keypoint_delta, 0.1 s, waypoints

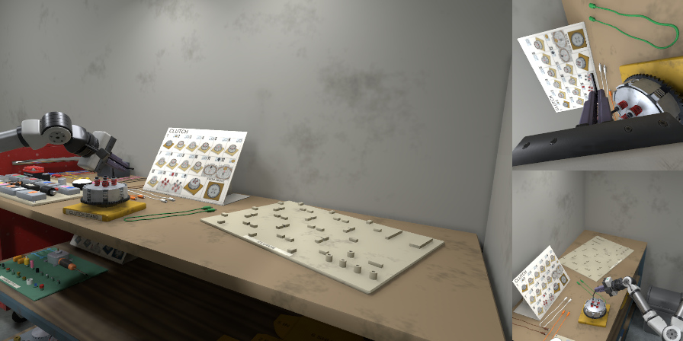R -407 147 985, 42 52 75, -25 85 -45, 4. Base. Camera 299, 1 14 99, 100 -4 0

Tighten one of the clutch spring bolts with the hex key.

R500503501500504498502497502 B499500500
